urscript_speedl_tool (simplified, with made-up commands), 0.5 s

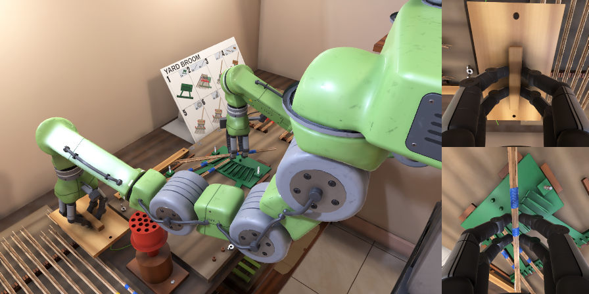R 39 659 847, 0 100 1, 17 0 -98, 8, tips 18 -12 146, 18 12 146, -18 12 147, -18 -11 147. L -354 654 583, 0 100 0, -64 0 -77, 12, tips 18 13 146, 18 -15 146, -18 -15 146, -18 13 146. Base. Camera 748, -1 60 80, 100 2 0

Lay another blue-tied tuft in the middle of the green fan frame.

right: speedl(in_tool([-0.175, 0.113, 0.021, 0.00, 0.00, -1.25]), a=5)
right: rq_move(255)
right: set_thumb([0.000, 0.000, 0.000])
right: set_index([0.000, 0.000, 0.000])
right: set_middle([0.000, 0.000, 0.000])
right: set_ring([0.000, 0.000, 0.000])
left: speedl(in_tool([0.000, 0.001, 0.001, 0.00, 0.00, 0.00]), a=5)
left: rq_move(254)
left: set_thumb([0.000, 0.000, 0.000])
left: set_index([0.000, 0.000, 0.000])
left: set_middle([0.000, 0.000, 0.000])
left: set_ring([0.000, 0.000, 0.000])
set_base([0.000, 0.000, 0.000])
